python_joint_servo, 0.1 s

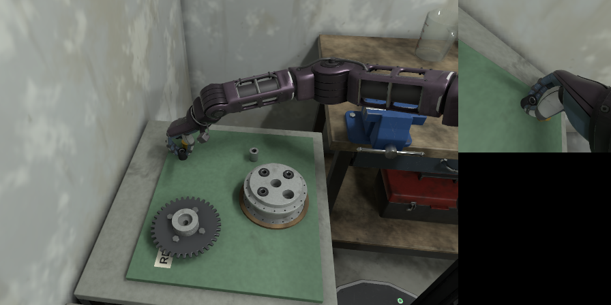R joints 74 33 -79 52 58 -51 34, 690 -253 41, 0 0 -100, 99 -14 0, 17, tips 13 24 104, 20 53 105, 5 54 105, -8 33 53, -18 33 48. Torso joints 671. Base. Camera 482 349 693, 9 -68 -73, -99 -12 -1
arm.servo_j([1.299, 0.569, -1.379, 0.900, 1.014, -0.898, 0.600])
arm.gripper.move(0.017)
arm.move_thumb(0.013, 0.024, 0.104)
arm.move_index(0.020, 0.053, 0.105)
arm.move_middle(0.005, 0.054, 0.105)
arm.move_ring(-0.008, 0.033, 0.053)
arm.move_little(-0.018, 0.033, 0.048)
torso.move(0.671)
base.move(0.000, 0.000, 0.000)

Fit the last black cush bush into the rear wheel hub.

arm.servo_j([1.310, 0.598, -1.393, 0.962, 1.016, -0.914, 0.621])
arm.gripper.move(0.002)
arm.move_thumb(0.015, 0.045, 0.097)
arm.move_index(0.018, 0.043, 0.102)
arm.move_middle(0.004, 0.042, 0.101)
arm.move_ring(-0.008, 0.033, 0.051)
arm.move_little(-0.017, 0.033, 0.046)
